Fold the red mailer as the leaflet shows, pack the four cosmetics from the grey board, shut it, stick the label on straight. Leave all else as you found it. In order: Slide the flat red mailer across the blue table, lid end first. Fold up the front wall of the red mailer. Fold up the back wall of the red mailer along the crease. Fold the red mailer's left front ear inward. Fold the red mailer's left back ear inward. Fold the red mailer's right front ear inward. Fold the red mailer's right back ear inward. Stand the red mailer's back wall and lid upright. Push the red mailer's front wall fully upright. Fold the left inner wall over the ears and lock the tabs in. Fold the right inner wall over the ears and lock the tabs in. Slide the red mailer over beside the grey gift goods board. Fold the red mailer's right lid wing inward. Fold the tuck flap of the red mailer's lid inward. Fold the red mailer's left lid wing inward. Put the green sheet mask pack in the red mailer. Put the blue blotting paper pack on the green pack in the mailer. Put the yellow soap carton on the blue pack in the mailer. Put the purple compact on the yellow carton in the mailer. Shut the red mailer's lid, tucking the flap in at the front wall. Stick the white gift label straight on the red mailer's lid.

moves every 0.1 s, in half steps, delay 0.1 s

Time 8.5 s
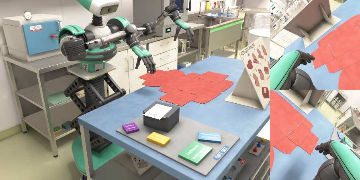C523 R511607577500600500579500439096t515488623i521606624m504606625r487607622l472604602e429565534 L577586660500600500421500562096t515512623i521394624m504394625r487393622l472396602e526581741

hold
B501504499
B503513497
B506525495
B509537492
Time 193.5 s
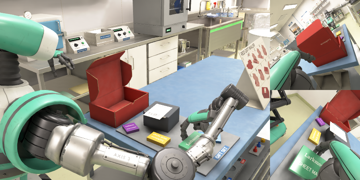C523 R550626433500600500426500567070t515505625i524590625m507590625r490541557l479540552e517596360 L406597552540591485415542531096t515512623i523396625m506394626r490460566l478461560e318562503

R492412507500502500500
R473418525500510500500r500502499l500501499
R450444545499518502500
R426472569499528502500e499500497
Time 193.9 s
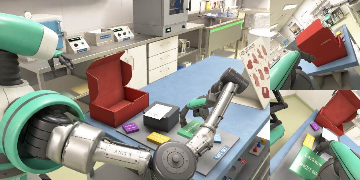C523 R548612435500600500428500569070t515505625i524590625m507590625r490542556l478541551e518593362 L406597552540591485415542531096t515512623i523396625m506394626r490460566l478461560e318562503

R409490588500536500500
R400500597500540500500
R397504600502540501500
R397504600502540501500
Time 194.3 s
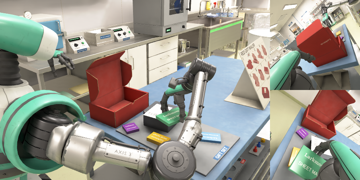C523 R529609453500600499447501585070t515505625i524590625m507590625r490543555l478541551e518594364 L406597552540591485415542531096t515512623i523396625m506394626r490460566l478461560e318562503

R397504598502540501500
R397504600502540501500e502506567
R397504600502538501500
R397504600502538501500
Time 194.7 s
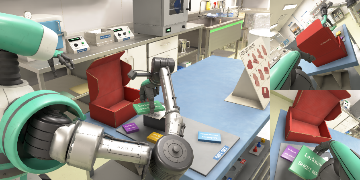C523 R510609471500600499470501595070t515505625i524590625m507590625r490543555l478541551e519596376 L406597552540591485415542531096t515512623i523396625m506394626r490460566l478461560e318562503

R397504598500538500500
R403506596501532498500
R409510592501522498500
R421520585501512498500
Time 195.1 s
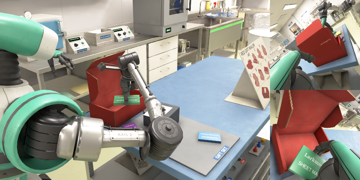C523 R486611494499600499500501600070t515505625i524590625m507590625r490543555l478541551e515596398 L406597552540591485415542531096t515512623i523396625m506394626r490460566l478461560e318562503

R436534572
R458554549502502501500
R477574527e486528511
R490586511e493532492
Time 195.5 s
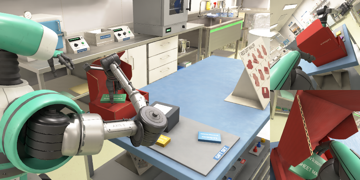C523 R471618509500600499505501600070t515505625i524590625m507590625r490543555l478541551e507598414 L406597552540591485415542531096t515512623i523396625m506394626r490460566l478461560e318562503

R498584504
R500564500
R498544499
R500520500
